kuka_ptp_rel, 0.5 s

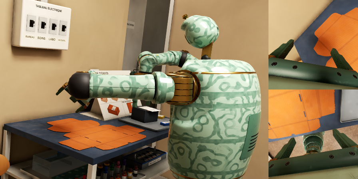R joints 116 30 -99 116 -107 101 -127, 399 -90 1043, 0 0 -100, 0 -100 0, 110. L joints 93 45 -91 107 54 -64 34, 636 164 1029, 79 -19 -58, -58 -53 -62, 110. Torso joints 313. Base. Camera -373 1201 1317, 53 -84 -14, -83 -55 12

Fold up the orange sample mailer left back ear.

R: PTP_REL {A1 -0.19, A2 -0.03, A3 -0.10, A4 -0.01, A5 -0.11, A6 -0.14, A7 0.07}
L: PTP_REL {A1 2.36, A2 -3.46, A3 0.95, A4 -5.70, A5 28.79, A6 -24.24, A7 31.14}
SET_torso({t1 1.3})
